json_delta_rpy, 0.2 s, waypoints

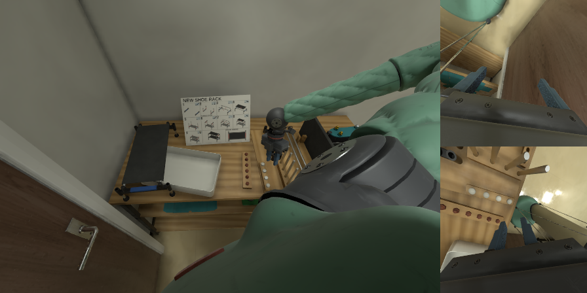R 322 -520 1011, -27 13 -96, -96 4 27, 30. L 155 298 697, 49 -6 -87, 21 98 5, 110. Base. Head -38 50. Camera 112 -51 1653, 51 -40 -77, -62 -79 0

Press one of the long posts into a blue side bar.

{"right": {"position": {"x": -26.4, "y": -17.4, "z": 0.0}, "rotation": {"roll": -1.5, "pitch": -4.7, "yaw": 8.1}}, "left": {"position": {"x": 0.4, "y": 0.0, "z": -0.1}, "rotation": {"roll": -0.1, "pitch": 0.0, "yaw": 0.0}}, "head": {"pan": 0.1, "tilt": 0.0}}
